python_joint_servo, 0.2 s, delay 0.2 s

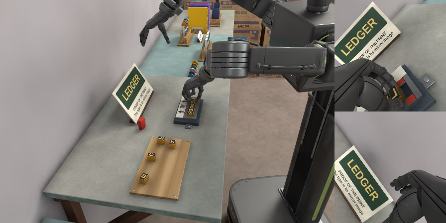R joints 122 52 -110 108 79 -69 58, 554 -210 245, 0 0 -100, 100 0 0, 81, tips 13 -10 103, 18 89 104, 3 90 105, -11 90 102, -24 88 86. L joints 99 6 -114 113 49 -69 103, 424 -93 45, 0 0 -100, -95 31 0, 19, tips 13 -23 104, 20 -55 105, 6 -55 105, -9 -35 47, -18 -35 43. Torso joints 709. Base. Camera 572 843 639, -4 -82 -57, -100 8 -5
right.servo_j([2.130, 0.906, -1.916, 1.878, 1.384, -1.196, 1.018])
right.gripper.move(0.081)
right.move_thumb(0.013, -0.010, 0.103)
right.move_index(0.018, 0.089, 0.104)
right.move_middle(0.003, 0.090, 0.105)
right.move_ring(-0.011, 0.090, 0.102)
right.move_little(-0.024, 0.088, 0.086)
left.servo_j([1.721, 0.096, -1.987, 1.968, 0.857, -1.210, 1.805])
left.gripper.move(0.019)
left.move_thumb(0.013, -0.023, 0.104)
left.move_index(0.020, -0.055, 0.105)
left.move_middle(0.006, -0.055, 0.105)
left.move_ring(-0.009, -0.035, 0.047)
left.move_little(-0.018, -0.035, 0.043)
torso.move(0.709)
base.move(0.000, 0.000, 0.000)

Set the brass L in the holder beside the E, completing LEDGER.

left.servo_j([1.713, 0.103, -1.996, 1.968, 0.844, -1.206, 1.807])
left.gripper.move(0.005)
left.move_thumb(0.015, -0.037, 0.100)
left.move_index(0.019, -0.048, 0.103)
left.move_middle(0.005, -0.049, 0.103)
